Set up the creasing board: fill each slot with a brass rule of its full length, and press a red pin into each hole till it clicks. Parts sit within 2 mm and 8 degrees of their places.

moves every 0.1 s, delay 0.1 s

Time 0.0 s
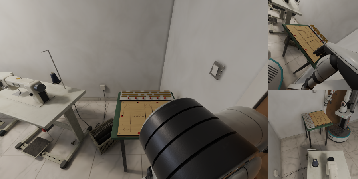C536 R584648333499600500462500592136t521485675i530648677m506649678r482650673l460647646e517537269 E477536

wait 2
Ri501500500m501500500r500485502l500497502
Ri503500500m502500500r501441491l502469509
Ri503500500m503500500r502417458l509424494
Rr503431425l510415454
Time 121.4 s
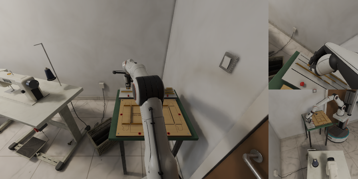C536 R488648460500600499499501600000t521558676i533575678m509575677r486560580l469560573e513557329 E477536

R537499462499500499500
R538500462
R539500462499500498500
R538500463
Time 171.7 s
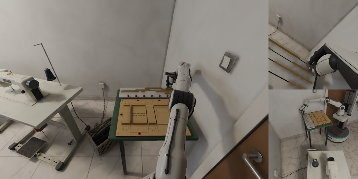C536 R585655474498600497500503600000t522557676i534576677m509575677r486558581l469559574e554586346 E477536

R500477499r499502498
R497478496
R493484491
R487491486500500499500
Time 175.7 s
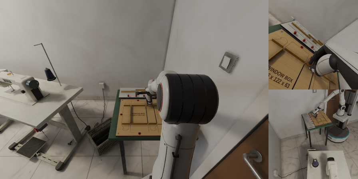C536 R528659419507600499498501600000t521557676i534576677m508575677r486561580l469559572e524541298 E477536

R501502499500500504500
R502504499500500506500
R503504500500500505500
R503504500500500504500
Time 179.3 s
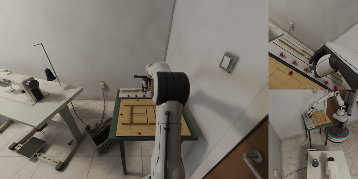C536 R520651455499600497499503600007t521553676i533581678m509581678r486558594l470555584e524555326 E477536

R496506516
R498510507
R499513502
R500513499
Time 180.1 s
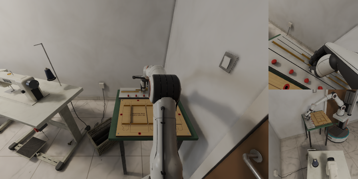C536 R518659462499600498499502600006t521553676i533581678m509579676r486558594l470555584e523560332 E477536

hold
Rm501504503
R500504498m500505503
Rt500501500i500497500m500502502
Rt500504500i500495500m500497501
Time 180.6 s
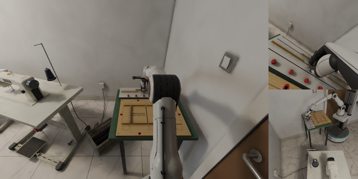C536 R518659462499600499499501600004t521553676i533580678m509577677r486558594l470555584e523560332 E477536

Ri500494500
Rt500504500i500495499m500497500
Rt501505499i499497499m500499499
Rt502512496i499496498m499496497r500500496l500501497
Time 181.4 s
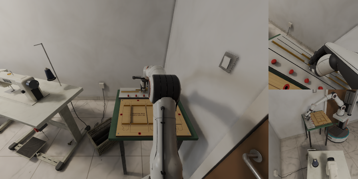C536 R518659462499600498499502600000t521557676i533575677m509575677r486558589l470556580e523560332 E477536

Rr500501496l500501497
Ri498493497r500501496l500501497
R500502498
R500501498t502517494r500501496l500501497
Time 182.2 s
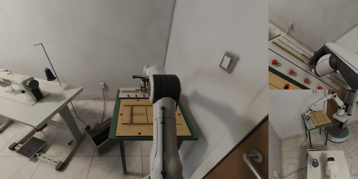C536 R522653460499600498500502600000t521557676i533575677m510574677r486559581l469559573e526556329 E477536

R503479494
R506485489
R513494478
R520497469500501499500
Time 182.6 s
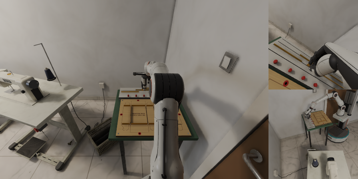C536 R521650457499600498499502600000t521556676i533575678m510574677r486561580l469559572e524554325 E477536

R524499461500500498500
R525499458
R527499456500500499500
R527500456499500499500
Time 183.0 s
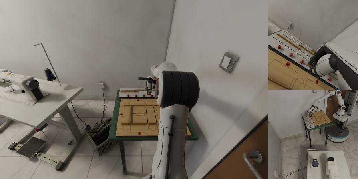C536 R532649440501600500499500600000t521556676i533575678m510574677r486561580l469559572e527546311 E477536

R527500455499500498500
R527500457
R527499457499500498500
R527500457
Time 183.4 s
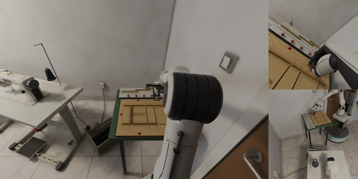C536 R543649423503600500499500600000t521556676i533575678m510574677r486561580l469559572e528541299 E477536

R527500456
R527500457499500498500
R527500456
R527500456
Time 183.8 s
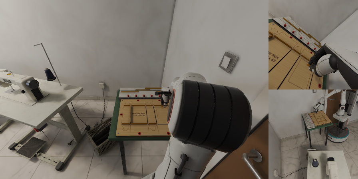C536 R556649402505600501499499600000t521556676i533575678m510574677r486561580l469559572e526538282 E477536

R528500456498500498500
R528500457
R525503460
R523506463499499498500i499493498m498491496
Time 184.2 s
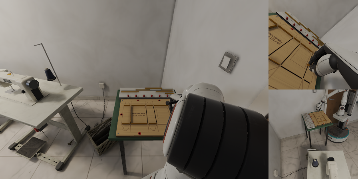C536 R567649386507600501499499600000t521556676i533575678m510574677r486561580l469559572e523537274 E477536

R517509474
R510510484
R505510493
R502509498
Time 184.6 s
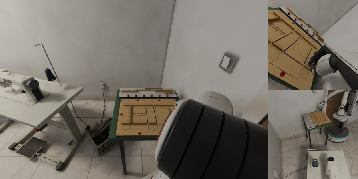C536 R574654376508600501498499600000t521556676i534575678m508574677r486561580l469559572e521537270 E477536

R501507500
R500505500
hold
hold
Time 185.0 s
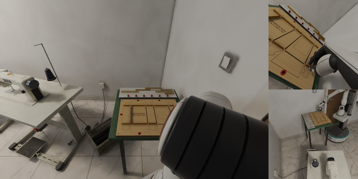C536 R574656375508600500498500600000t521556676i534575678m508574677r486561580l469559572e522537272 E477536

hold
R500500500
R500503501
R500505501
R500505501
R500503501
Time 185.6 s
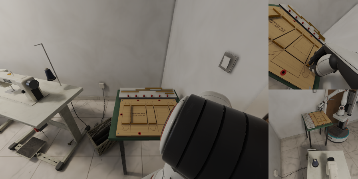C536 R574658376508600500498500600000t521556676i534575678m508574677r486561580l469559572e523537273 E477536

R500502500
R500501499
R499501498
hold
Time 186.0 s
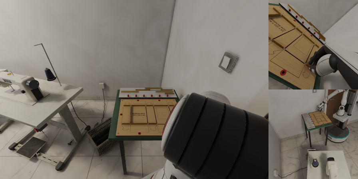C536 R574659376508600500498500600000t521556676i534575678m508574677r486561580l469559572e523537273 E477536

R499501499
R499501499500500501500
R500502500500500503500
R502503500500500505500
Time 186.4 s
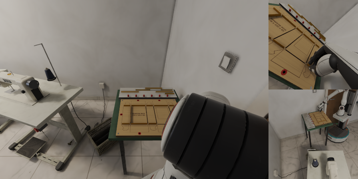C536 R574659376507600500498500600000t521556676i534575678m508574677r486561580l469559572e523537274 E477536

R503504500500500506500
R502505500500500505500
R501506500
hold
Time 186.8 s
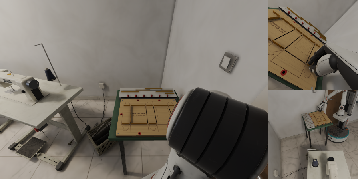C536 R574661376499600500498500600000t521556676i534574678m508574677r486561580l469559572e526537278 E477536

R500499500
hold
R499500500
R499500499
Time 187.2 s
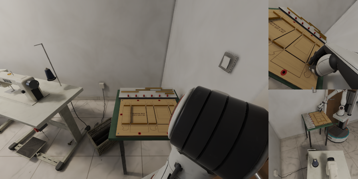C536 R574661376499600500498500600000t521556676i534574678m508574677r486561580l469559572e526537278 E477536

Rt501517494
hold
Rt501515495i499495498m500493496
Rt500506498i499498499m500497498
Rt500499500i500501500m500501500
Rt500499500i500501500
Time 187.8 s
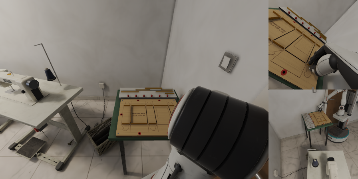C536 R574661376499600500498500600000t521556676i533575678m508575677r486561580l469559572e526537277 E477536

Rt500498500i500502500m500501500
Rt500498500i500502500m500502500
Rt500498500i500502500
Ri500502500
R500499500t500498500
R500496500t501498500
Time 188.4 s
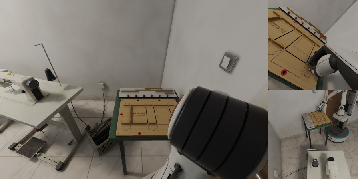C536 R574661376499600500498500600003t520553676i533578678m508577678r486561580l469559572e526537277 E477536

R500491500t501499500i500502500m500502500r501499502l500499502
R500484500t501501500m500503500r501498506l499499502
R500478500r501498505l500497507
R500479504r500498509l500499504
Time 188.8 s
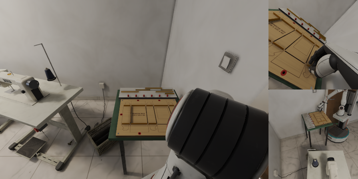C536 R574656376500600500499500600006t521552676i533580678m508580678r487559584l468558574e524537274 E477536

R499486511r499499507l502498507
R500492524r499499506l502499506
R500497536
R500499546m501500500r500500502
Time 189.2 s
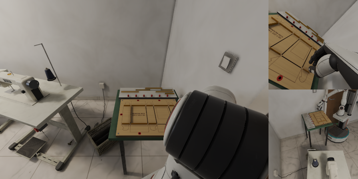C536 R574651383500600500498500600006t521553676i533580678m508580678r486557592l470556583e527538279 E477536

R500499551500500500500l500500502
R500499552
R500499551501501500500
R500499552
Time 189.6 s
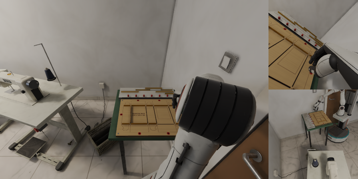C536 R574651405499600498498502600006t521553676i533580678m509580678r486557594l470556585e535541295 E477536

R500499553
R500499553502500500500
R500498552
R500498552501500500500
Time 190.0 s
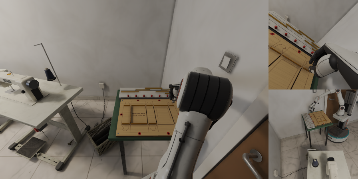C536 R574651425499600497499503600006t521553676i533580678m509580678r486557594l470556585e539546308 E477536

R500499551
R500499552
R500499552
R500498548
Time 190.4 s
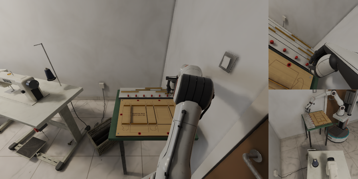C536 R574651448499600496499504600006t521553676i533580678m509580678r486557594l470556585e543557325 E477536

R500499543502500500500
R501501533
R500506521
R500509509t500499501
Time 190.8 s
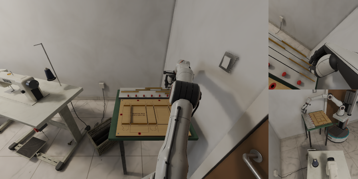C536 R578649465498600496500504600006t521553676i533580678m509580678r486557594l470556585e549570338 E477536

R500512502
R500512499
R500510499
R500508499
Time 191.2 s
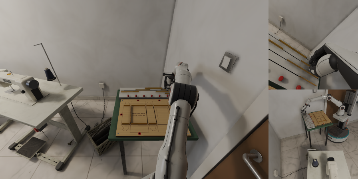C536 R578654467499600497500502600007t521552677i533580678m509580678r486557594l470556585e549572339 E477536

R500505499
R500503499
hold
Rt500501499
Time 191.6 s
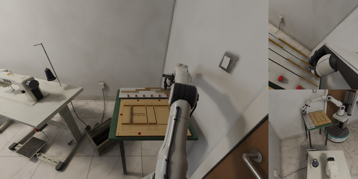C536 R574659470499600498499502600007t522551677i533580678m509580678r486557594l470556585e547576342 E477536

hold
Rt500503499i500499500m500499500
Rt500504500i500496500m500495500
hold
Rt500503500i500496500m500495500
Rt500501500i500499500m499500500
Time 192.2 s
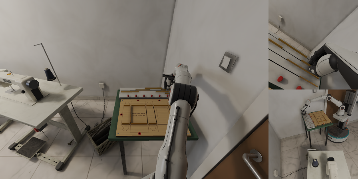C536 R574659470499600498499502600001t522555676i533577678m509576678r486557594l470556585e547576342 E477536

Rt500507498i499498499m499497498r500500498l501500498
Rt501514495i499495498m499494497r500500496l501500496
Rt502518494i498493497m500492496r500500496
Rt502516494r500500496l501501496
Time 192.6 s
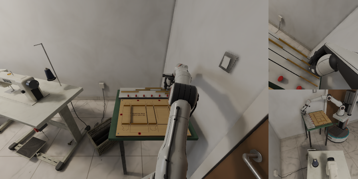C536 R574659470499600498499502600000t522557676i533575677m509575677r486557591l470556582e547576342 E477536

Rt501516494i499493497m499492496r500500496l501501496
Rr500501496
Rr500501496l500501497
Rr500501496l500501497
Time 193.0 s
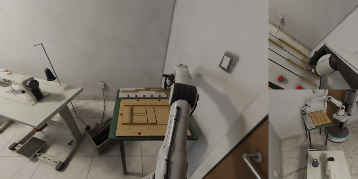C536 R574659470499600498499502600000t522557676i534575677m509575677r486557586l470557578e547576342 E477536

hold
R499501498r499501497l500501497
R499500498
R499496498r499502498l500501498
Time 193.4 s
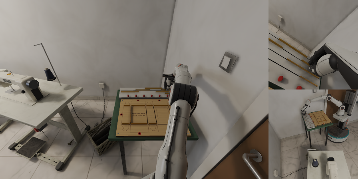C536 R574659470499600498499502600000t522557676i534575677m508575677r486558582l470558574e547575342 E477536

R499491498
R500483498
R500477498r500502498l500500499
R498478494
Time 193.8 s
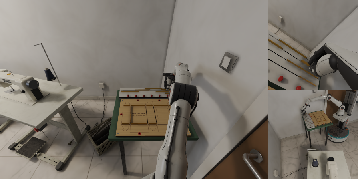C536 R578652467499600498500502600000t522557676i534575677m508575677r486560580l469559573e549571339 E477536

R497484488
R494492475
R491497463
R488498453500500499500
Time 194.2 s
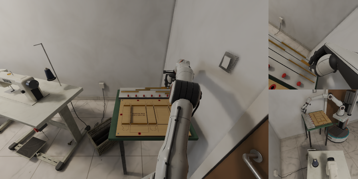C536 R577646462499600498500502600000t522557676i534575677m508575677r486561579l469559572e547564333 E477536

R486498448
R486499447
R487500447499500500500
R487500447499500499500
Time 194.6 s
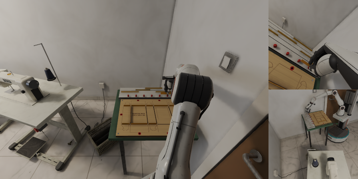C536 R567649440500600500499500600000t522557676i534575677m508575677r486561579l469559572e538548313 E477536

R487499447
R487499448
R487500447498499500500
R487500448498499499500
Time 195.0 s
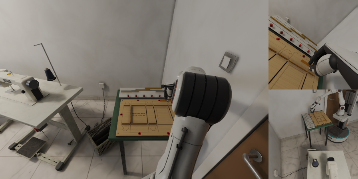C536 R562649417501600500499500600000t522557676i534575677m508575677r486561579l469559572e531540294 E477536

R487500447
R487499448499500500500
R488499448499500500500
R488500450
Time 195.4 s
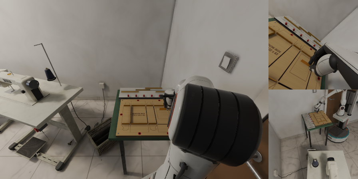C536 R557649394503600501499499600000t522557676i534575677m508575677r486561579l469559572e523537273 E477536

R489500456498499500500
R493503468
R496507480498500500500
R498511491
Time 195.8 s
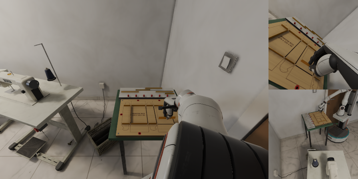C536 R553650378503600501499499600000t522557676i534575677m508575677r486561579l469559572e517538261 E477536

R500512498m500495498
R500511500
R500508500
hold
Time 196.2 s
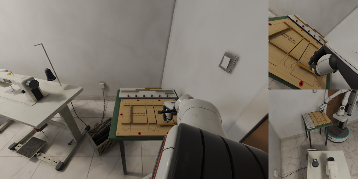C536 R552655375503600499499501600000t522561674i534574676m509573676r486561579l469559572e517538262 E477536

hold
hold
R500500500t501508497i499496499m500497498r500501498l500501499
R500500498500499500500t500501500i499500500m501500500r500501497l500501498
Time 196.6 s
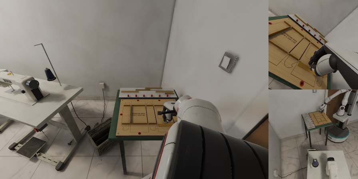C536 R552656375503600499499501600000t522561674i534574677m509573676r486561579l468559572e518538262 E477536

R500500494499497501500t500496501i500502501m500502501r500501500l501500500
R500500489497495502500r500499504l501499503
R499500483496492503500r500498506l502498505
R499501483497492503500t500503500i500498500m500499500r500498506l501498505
